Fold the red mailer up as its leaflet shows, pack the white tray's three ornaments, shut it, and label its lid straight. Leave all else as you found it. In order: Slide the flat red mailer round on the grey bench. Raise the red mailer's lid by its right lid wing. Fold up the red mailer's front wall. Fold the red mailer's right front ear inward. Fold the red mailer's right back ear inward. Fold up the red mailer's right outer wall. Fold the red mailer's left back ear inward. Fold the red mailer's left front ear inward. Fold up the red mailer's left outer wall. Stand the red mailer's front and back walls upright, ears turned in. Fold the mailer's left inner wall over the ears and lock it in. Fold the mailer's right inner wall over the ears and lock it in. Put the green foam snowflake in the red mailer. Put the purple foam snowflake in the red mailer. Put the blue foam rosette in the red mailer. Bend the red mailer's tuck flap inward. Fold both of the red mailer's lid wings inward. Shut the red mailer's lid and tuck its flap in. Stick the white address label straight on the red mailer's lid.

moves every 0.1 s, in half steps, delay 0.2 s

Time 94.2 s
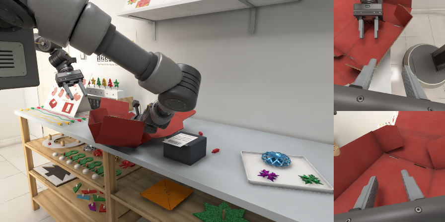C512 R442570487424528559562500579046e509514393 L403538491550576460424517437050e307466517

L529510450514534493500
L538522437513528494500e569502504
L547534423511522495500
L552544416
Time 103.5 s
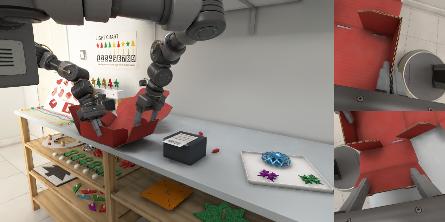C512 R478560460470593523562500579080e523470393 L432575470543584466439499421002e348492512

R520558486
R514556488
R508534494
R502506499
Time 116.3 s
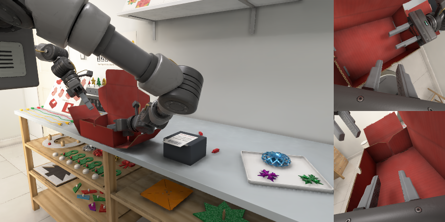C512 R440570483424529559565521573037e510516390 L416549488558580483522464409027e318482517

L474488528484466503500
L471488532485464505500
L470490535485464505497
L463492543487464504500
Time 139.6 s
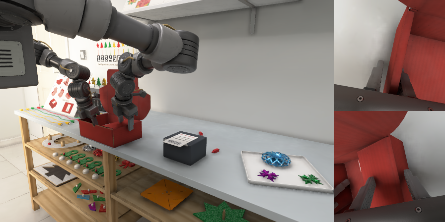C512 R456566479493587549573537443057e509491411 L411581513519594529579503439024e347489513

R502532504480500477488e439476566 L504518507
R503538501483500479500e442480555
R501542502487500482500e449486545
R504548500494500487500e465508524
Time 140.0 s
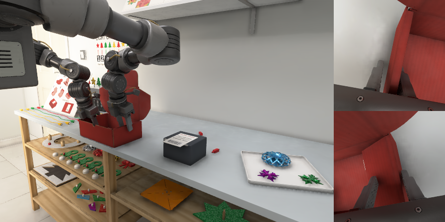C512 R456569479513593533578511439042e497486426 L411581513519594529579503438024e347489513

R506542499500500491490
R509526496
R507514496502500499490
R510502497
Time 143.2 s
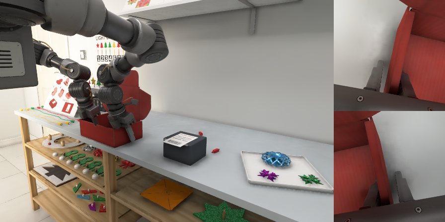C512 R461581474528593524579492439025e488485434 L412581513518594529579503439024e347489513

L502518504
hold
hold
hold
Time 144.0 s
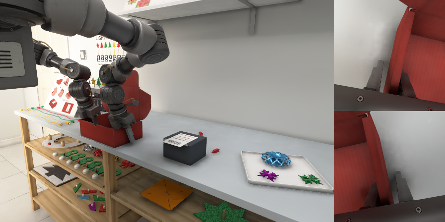C512 R460582474524595522579494439024e488485433 L412581513519594528579502439025e347489513

R495488509 L488392479501502497500e491424513
R496492502506500499500 L486392480501506497512
L487400491501518493500
L489418501502530490500
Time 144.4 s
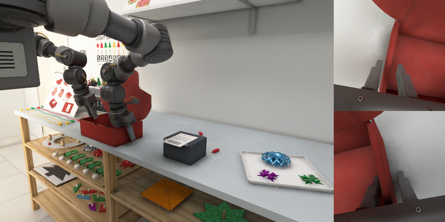C512 R460579477522593528579499439032e491484432 L410563510523593529579500438035e344479516

L493432508501534488500
L495446509500536487500
L496448511500538487500
L495452509501536488500
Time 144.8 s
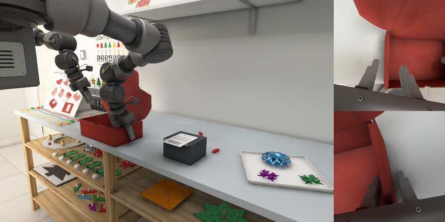C512 R460579477523593529579500439032e491484432 L408546510535590524564495423040e333468518

L495452509503536487500
L495452509502536486500
L495450509500536487500
L495450509500536487500
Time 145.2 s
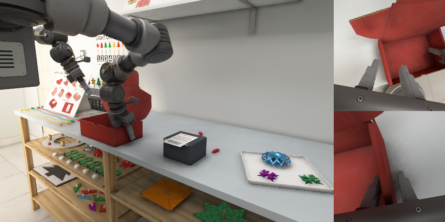C512 R460579477523593529579500439032e491484432 L408536512548586514541492409040e317466518

L497452508500536487500e454486492
L500454509502536486500
L504456512502536486500
L504458513501538488500
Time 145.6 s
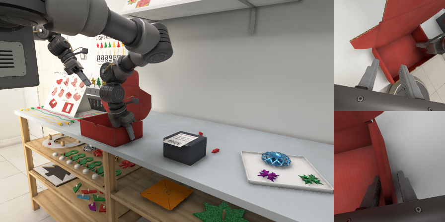C512 R460579477523593529579500439032e491484432 L407525514558581500515490402040e306464517

L509460513501538488500
L513462513502536486500
L516466514502536486500
L517466516501536488500
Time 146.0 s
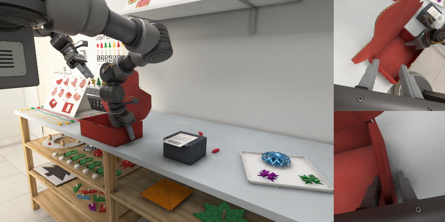C512 R460579477523593529579500439032e491484432 L408517517564576485487491401040e302462516

L520466517501536488500
L522468518501536488500
L525470519502536486500
L528474522503534487500
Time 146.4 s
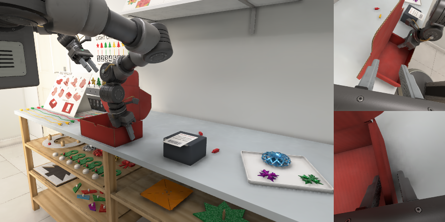C512 R460579477523593529579500439032e491484432 L412509520564570468461494408040e307459517

L545490529502528490500
L561508533501520493500
L547512524
hold
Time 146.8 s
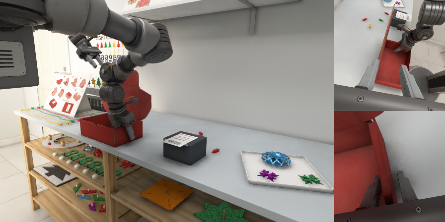C512 R460579477523593529579500439032e491484432 L419506526561565455441499419040e321455518

L500500500500500500500
R497498499
hold
hold
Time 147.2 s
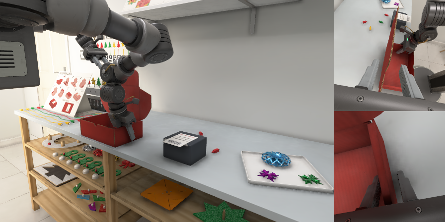C512 R460579477523593529579500439032e491484432 L424507528560564453439499421040e330455518

hold
R502500499 L502500499
R501500497 L501498497
hold
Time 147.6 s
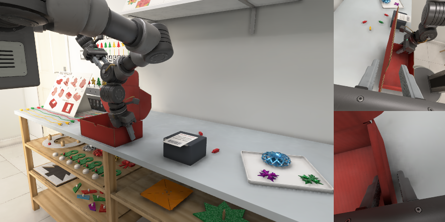C512 R460580477523593529579500439032e491484432 L424507528560564453439499421040e330455518

hold
hold
R496456493
R491412487500500500520e504420512
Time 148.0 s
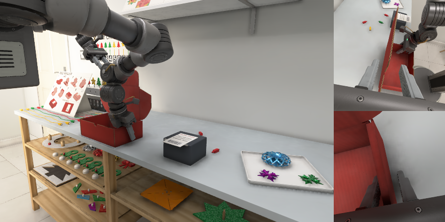C512 R460580477523593529579500439032e491484431 L424507528560564453439499421040e330455518

R493388481e499380516
R503398474497496499500e506392499
R534432461493486504500e548428461 Le498498501
R568470444487478506500
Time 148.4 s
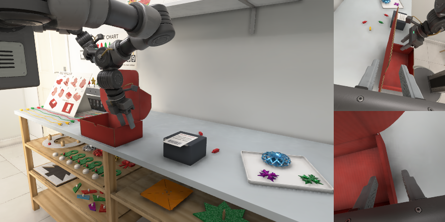C512 R459562474522593530579500439052e492471433 L424507528560564453439499421040e330455518

R592488437488476508500
R593502432488478508500e596510392
R594498438491484504500
R592498442495492503500
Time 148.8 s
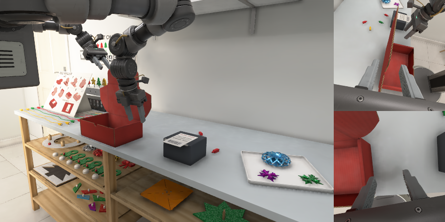C512 R473556462515595526587500451052e506461420 L424507528560564453439499421040e330455518

R594498447498500501500
R597502448500508500500
R601504448499514498500
R601504448501516497500e530496412
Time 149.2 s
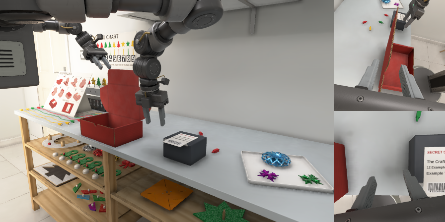C512 R492556451512597523589500455052e521462398 L424507528561564453439499421040e330454518

R599502451503516496500
R600500451503516496500
R599502451504516498500
R600502451504518498500
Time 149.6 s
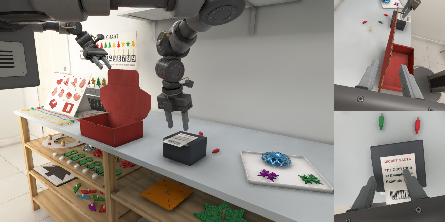C512 R513557440516596523584499446052e528462378 L424507528560564453439499421040e330455518

R600504451503518496500
R599502451503516496500
R600502449503516496500e502498445
R599502451503518496500e499498453
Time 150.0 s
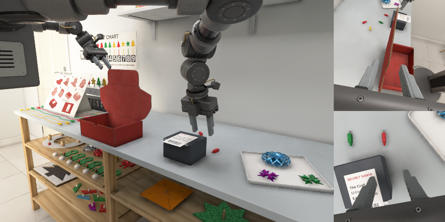C512 R534557429520595522577499436052e530464362 L424507528560564453439499421040e330455518

R599500451503518496500
R598502450501516497500
R600502449503516496500
R600502451503516496500
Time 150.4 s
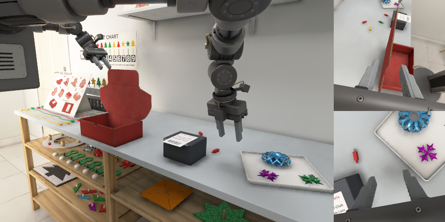C512 R555558419524595521568499427052e530465351 L424507528561564453439499421040e330455518

R600502451503516496500
R599502451503518496500e501500497
R598502450503518496500
R599500451503516496500
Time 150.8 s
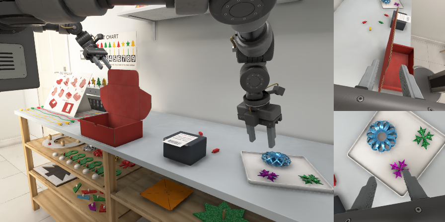C512 R574558410528594520560499420052e530467346 L424506528561564453439499421040e330455518

R598504450503516496500
R593502454503516496500
R557500472501510497500
R522498491
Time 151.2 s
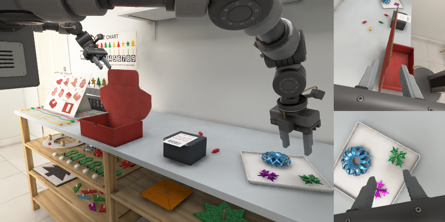C512 R597559398532593518549500413052e530468349 L424507528561564453439499421040e330455518

hold
hold
hold
hold
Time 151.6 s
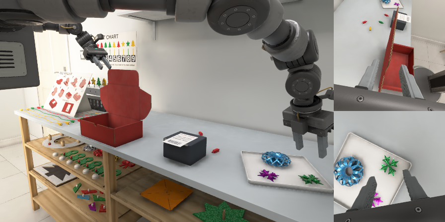C512 R602559395533593517546500411052e530470353 L424507528560564453439499421040e330455518

hold
R497500499
hold
hold
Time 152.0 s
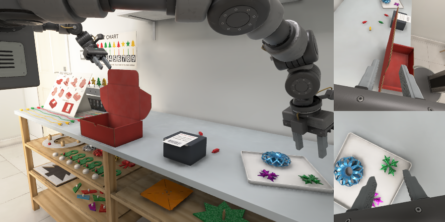C512 R602559395533593517546500411052e530470353 L424507528560564453439499421040e330455518

hold
hold
R506512504502514499507
R511524508503528496500
R513530509502534495500
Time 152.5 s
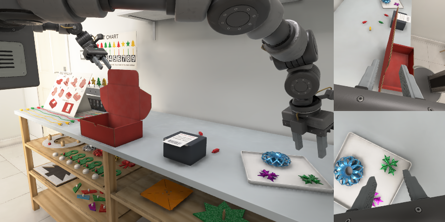C512 R602559395534593517546500411052e530470352 L424507528560564453439499421040e330455518

R515530508500532496500
R515530508500534496500
R513534509502532495500
R511548508502528495500
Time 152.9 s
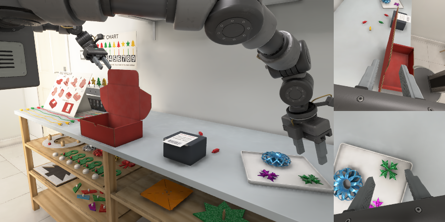C512 R604565397539592511526500404059e530474359 L424507528560564453439499421040e330455518

R509564505500522496500
R506562504
R503546501499504498500
R500528500
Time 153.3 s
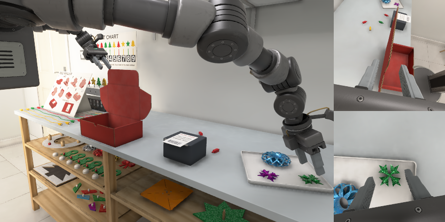C512 R607575398543590503506500400059e528484370 L424507528561564453439499421040e330455518

R499516498
R499506498
hold
hold
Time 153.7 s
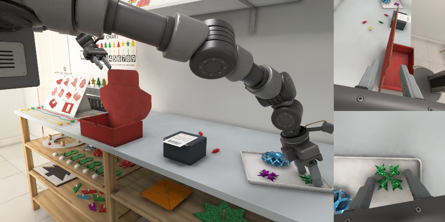C512 R607582398544590502504500400059e525491375 L424507528560564453439499421040e330455518

R500502500501500502497
hold
hold
R500502500500500500497
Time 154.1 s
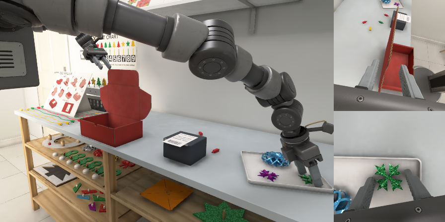C512 R607582398543590502504500400059e525491375 L424507528561564453439499421040e330455518

R500502500500500500497
R500502500500500500497
hold
R501502502500498500497
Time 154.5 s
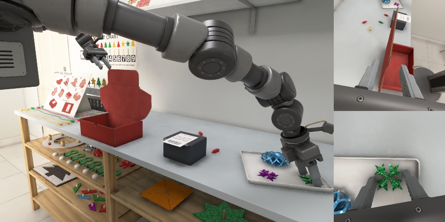C512 R607582398543590502504500400051e525491376 L424507528561564453439499421040e330455518

hold
R501502502500500500497
hold
R500502500500500500497
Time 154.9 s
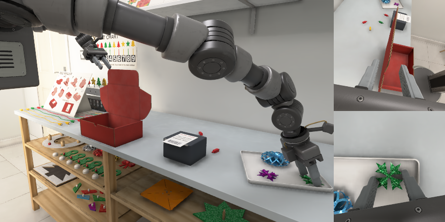C512 R607582398544590502505500400047e525491376 L424507528561564453439499421040e330455518

hold
R498502501500500500497
hold
R498504501500500500497
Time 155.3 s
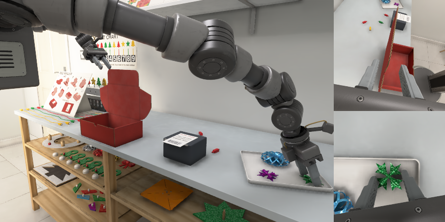C512 R607582398544590502504500400046e525491375 L424507528561564453439499421040e330455518

R498498501499498503497
R500464500499498503500
R497424499498498501497
R486404494500494500500
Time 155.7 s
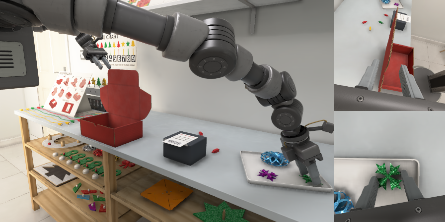C512 R607581398543590502504500400044e525491375 L424507528561564453439499421040e330455518

R467410492500484504497
R447432488499474507500e510432412
R437456489499468507500
R431472487497466508500
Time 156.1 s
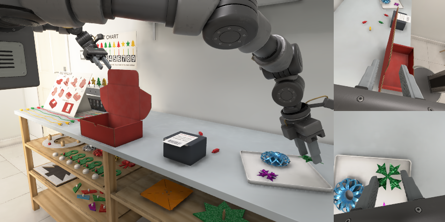C512 R603563398542591505512500401044e530476361 L424506528560564453439499421040e330455518

R435476485497466508500
R455484491499478507500
hold
hold
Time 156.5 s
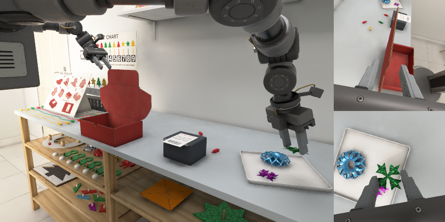C512 R590557395536592513534499406044e530468344 L424507528560564453439499421040e330455518

hold
R461500524500490500500
R419498544500482500500
R398498555499478503500
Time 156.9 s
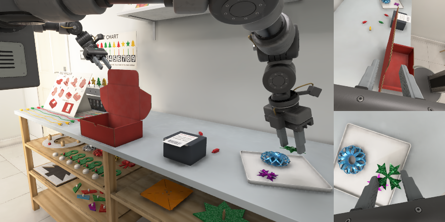C512 R588557395535593513536500407044e529467342 L424507528560564453439499421040e330455518

R396498556499478503500
R399500558499478503500e502492517
R402502555499478503500
R399502557499476503497
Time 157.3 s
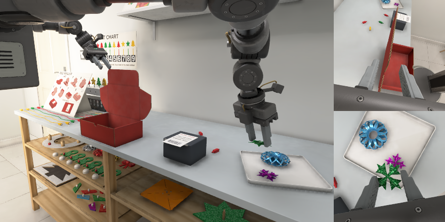C512 R568556407532593518550500413044e529467340 L424507528561564453439499421040e330455518

R399500557498478501497
R399498557498478501500
R400500556499478503500e505494555
R408502552499478503497e501490557
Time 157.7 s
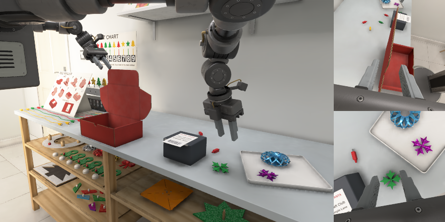C512 R547556419528593522563499423038e530466347 L424507527560564453439499421040e330455518

R448500530e502496537
R482500509498496501497
hold
R502500499501500502497
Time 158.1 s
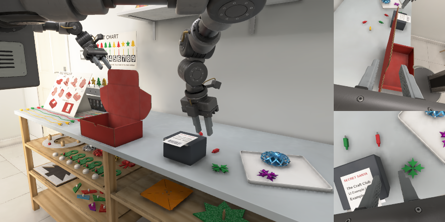C512 R532556427525594524572499431032e530465357 L424507528561564453439499421040e330455518

hold
hold
R509504491495486503540 L496500502
R517508480491472504500 L496500502
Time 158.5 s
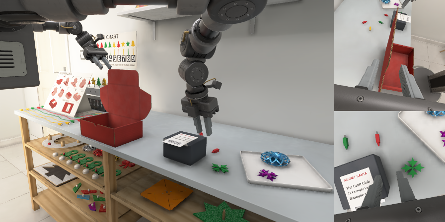C512 R532556427524594524572500431029e530465357 L424507528560564453439499421040e330455518

R523510475489466505500 L498500501
R525512474487468506500
R523512475487466506500
R522510476487466506500
